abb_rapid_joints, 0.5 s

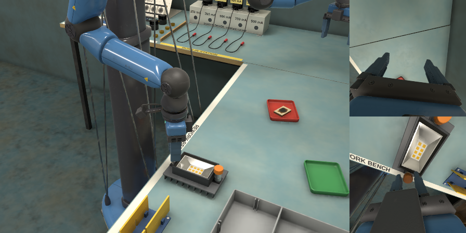R joints 2 -34 116 0 -82 -42, 220 -221 69, 0 0 -100, 64 -77 0, 34. L joints 42 23 83 1 -103 -148, 457 548 204, 4 2 -100, 96 -28 4, 94. Torso joints 831. Base. Camera 634 -848 712, -45 69 -57, 83 55 0
T_ROB_R: MoveAbsJ [2.1,-33.5,115.7,-0.1,-82.2,-42.1], vmax, fine, tool0;
T_ROB_R: g_MoveTo 34.3;
T_ROB_L: MoveAbsJ [41.7,22.9,83.0,0.7,-103.1,-147.8], vmax, fine, tool0;
T_ROB_L: g_MoveTo 94.0;
Set_torso [831.0];
Set_base [0.0,0.0,0.0];

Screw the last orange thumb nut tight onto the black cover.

T_ROB_R: MoveAbsJ [2.1,-33.5,115.8,0.0,-82.3,-104.5], vmax, fine, tool0;
Set_base [-0.1,0.1,0.0];
